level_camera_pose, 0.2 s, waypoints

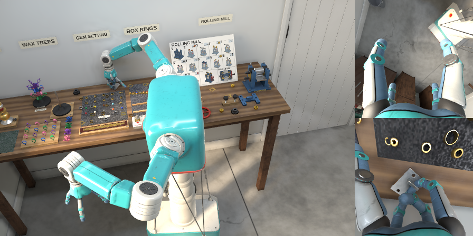R -490 1232 1716, 0 100 -1, -90 0 44, 70, tips 0 -101 104, 11 0 122, 0 -17 79, -3 0 118. L -395 1025 685, -1 100 0, -1 0 100, 126, tips 0 73 123, 73 0 123, 0 -73 123, -73 0 123. Base. Camera 1252, -3 67 74, 100 5 0
R378808679500600499410500544070t500500500i500500500m500500500r500500500 L401756421499600500499500600126t500500500i500500500m500500500r500500500 B500500500

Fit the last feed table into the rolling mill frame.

R378807679500600499410500544069t500501501i485500492r517500486
